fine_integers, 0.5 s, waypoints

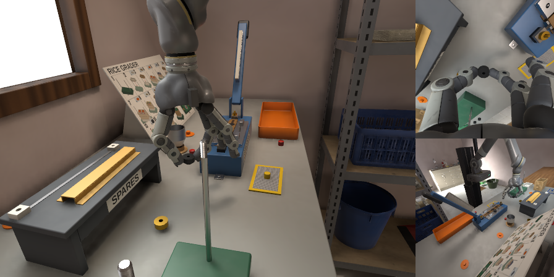R 584 -89 112, -1 0 -100, -88 -47 1, 21, tips 0 -26 175, 30 94 176, 0 19 177, -30 94 176. Base. Camera 482 397 356, 11 -91 -39, -99 -11 -4
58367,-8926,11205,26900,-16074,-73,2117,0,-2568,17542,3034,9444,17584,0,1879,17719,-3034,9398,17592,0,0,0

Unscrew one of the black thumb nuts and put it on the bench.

59978,-5466,3095,28175,-13885,64,666,0,-1994,17385,3034,9453,17577,0,827,17326,-3034,9406,17585,10,0,-1
